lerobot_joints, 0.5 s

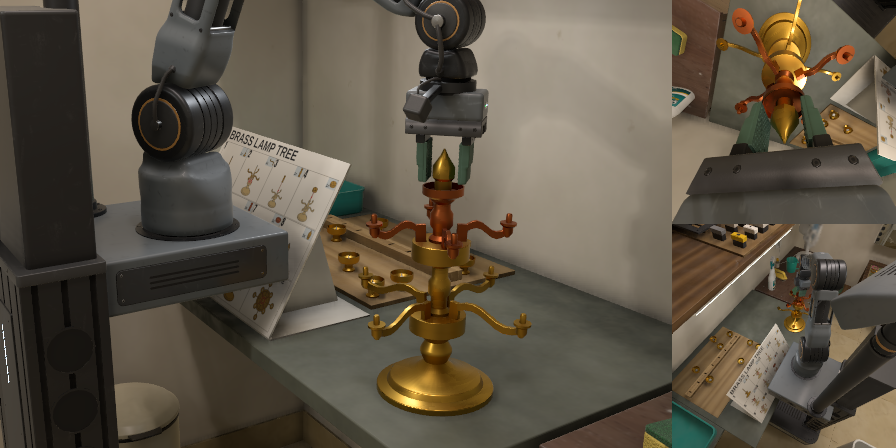R joints 60 13 108 0 59 -100, 264 -359 305, 0 0 -100, -64 77 0, 39. Torso joints 575. Base. Camera -419 -1150 533, 53 80 -28, 84 -55 1
{"j1.pos": 60.4, "j2.pos": 12.9, "j3.pos": 108.2, "j4.pos": 0.1, "j5.pos": 58.8, "j6.pos": -100.4, "grip.pos": 42, "t1.pos": 575.4, "forward.pos": 0.0, "left.pos": 0.0, "turn_left.pos": 0.0}

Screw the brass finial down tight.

{"j1.pos": 60.5, "j2.pos": 12.8, "j3.pos": 108.3, "j4.pos": 0.1, "j5.pos": 59.0, "j6.pos": -161.5, "grip.pos": 0, "t1.pos": 575.4, "forward.pos": 0.0, "left.pos": -0.1, "turn_left.pos": 0.0}
